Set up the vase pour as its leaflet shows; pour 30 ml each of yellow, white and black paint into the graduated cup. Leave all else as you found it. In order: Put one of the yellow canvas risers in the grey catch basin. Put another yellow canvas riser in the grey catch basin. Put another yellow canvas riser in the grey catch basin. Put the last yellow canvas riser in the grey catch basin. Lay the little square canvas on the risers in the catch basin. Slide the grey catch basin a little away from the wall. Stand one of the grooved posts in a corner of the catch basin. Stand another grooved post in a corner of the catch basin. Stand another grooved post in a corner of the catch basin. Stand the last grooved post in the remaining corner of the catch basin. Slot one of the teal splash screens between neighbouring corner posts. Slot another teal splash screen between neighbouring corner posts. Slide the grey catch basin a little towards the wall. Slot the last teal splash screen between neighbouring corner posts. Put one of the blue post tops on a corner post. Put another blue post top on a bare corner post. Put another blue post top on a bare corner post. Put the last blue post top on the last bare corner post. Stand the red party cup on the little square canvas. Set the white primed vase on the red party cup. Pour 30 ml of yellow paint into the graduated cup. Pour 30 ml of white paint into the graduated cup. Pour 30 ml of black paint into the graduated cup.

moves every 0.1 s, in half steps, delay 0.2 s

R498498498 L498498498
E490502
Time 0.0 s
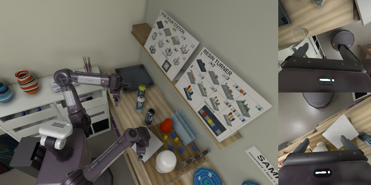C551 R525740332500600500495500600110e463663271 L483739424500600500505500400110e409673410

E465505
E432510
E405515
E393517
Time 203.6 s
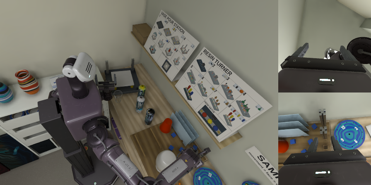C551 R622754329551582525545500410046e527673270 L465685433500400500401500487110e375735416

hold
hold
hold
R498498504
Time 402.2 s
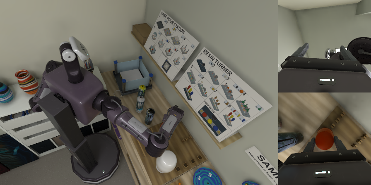C551 R586768397510595529595500468064e540678318 L421685458500400500419500441110e351736402

R471416517524522501500
R462396523533530501500e442504446
R457386528538534499500e436516446
R453386532538532499500e437524455
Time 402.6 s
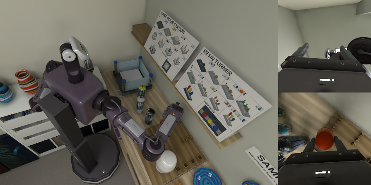C551 R582754399513592538591504459064e533678312 L422685458500400500419500441110e351736402

R448394546533524501500
R443408561527516500500
R437428576516506499500
R433446590507496499500
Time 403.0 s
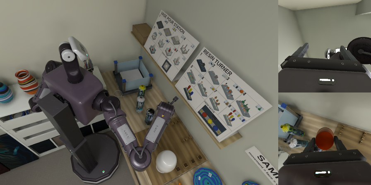C551 R572730407525578557580517442064e521682302 L421685458500400500419500441110e351735402

R433462598499486497500
R431476602496478496500
R430488604491474496500
R432496605487472496500
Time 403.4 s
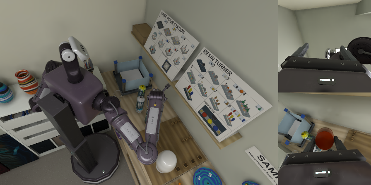C551 R558717426525574563581520445064e532680311 L421685458500400500419500441110e351736402

R432498605485470495500
R432500605485468495500e555472646
R431502602483468494500
R431498602483468494500
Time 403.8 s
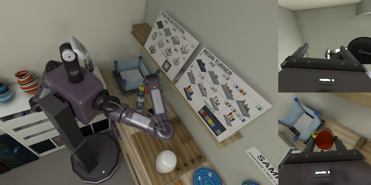C551 R544716449514579560591513462063e552675339 L422685458500400500419500441110e351735402

R429502603485470495500e499458645
R431506602485470495500e480440633
R436508602485472495500e464440630
R440516602487476496500e450450627
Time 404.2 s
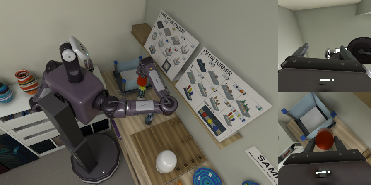C551 R529717473504586551598505483063e556667371 L421685458500400500419500441110e350736402

R446526603487482496500e440470624
R452536601486488497500
R461554597489496499500
R473570589492504498500
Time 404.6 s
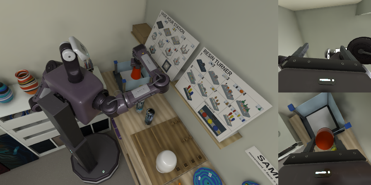C551 R517721496499591540600501501063e546656400 L421685458500400500419500441110e350736402

R485584580494514499500
R493588568496520500500
R496580552497520501500
R499568538498516499500
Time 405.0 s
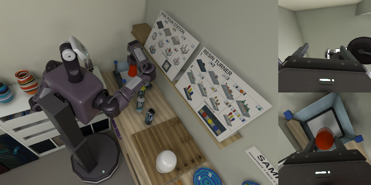C551 R511736516501595532600500498063e529662423 L421685458500400500419500441110e350736402

R500554518
R501538503
R504520496
hold
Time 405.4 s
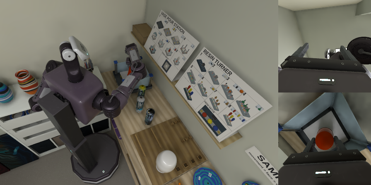C551 R510751526504595530599499488063e518671432 L421685459500400500419500441110e350735402

R500500496
hold
hold
hold
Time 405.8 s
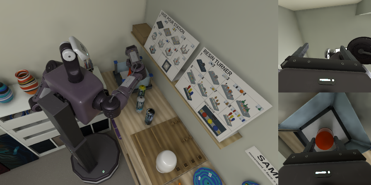C551 R510754526504595530599499488063e518673432 L421685458500400500419500441110e350735402

R503498495
R504498493
hold
hold
